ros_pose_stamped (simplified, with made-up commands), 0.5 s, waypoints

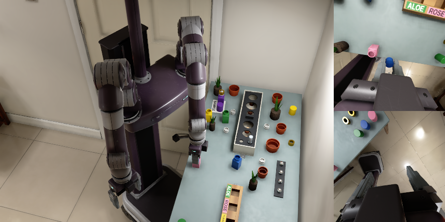R 299 -405 1053, 0 0 -100, 0 -100 0, 94. L 312 -38 937, 0 -2 -100, 50 -87 2, 23. Base. Camera 954 -762 2210, -53 47 -71, 70 71 -5
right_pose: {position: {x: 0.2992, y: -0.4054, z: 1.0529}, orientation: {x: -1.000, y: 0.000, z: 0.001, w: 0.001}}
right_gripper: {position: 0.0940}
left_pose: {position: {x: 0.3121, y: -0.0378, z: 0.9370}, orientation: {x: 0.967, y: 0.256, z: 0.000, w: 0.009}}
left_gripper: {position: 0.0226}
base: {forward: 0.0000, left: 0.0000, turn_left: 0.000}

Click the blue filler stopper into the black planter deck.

right_pose: {position: {x: 0.2993, y: -0.4052, z: 1.0530}, orientation: {x: -1.000, y: 0.000, z: 0.001, w: 0.000}}
left_pose: {position: {x: 0.3326, y: 0.0874, z: 0.9572}, orientation: {x: 0.966, y: 0.257, z: -0.001, w: 0.004}}
left_gripper: {position: 0.0004}
base: {forward: -0.0001, left: 0.0000, turn_left: 0.000}
